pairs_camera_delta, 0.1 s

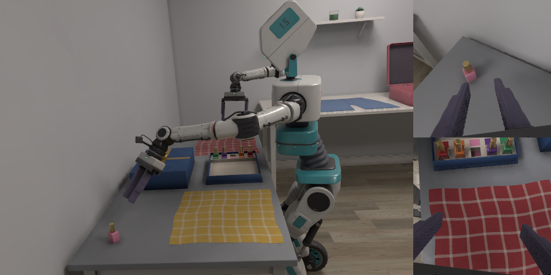R 165 -109 1907, -5 100 -8, -94 -2 33, 128. L -278 215 1143, -50 86 -14, -57 -20 80, 40. Base. Camera 648, -8 -95 -29

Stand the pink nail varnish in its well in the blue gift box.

R: position x=+0 y=+0 z=+0 | L: position x=-24 y=+16 z=-41 rotation rx=-0.8 ry=-4.3 rz=-1.2
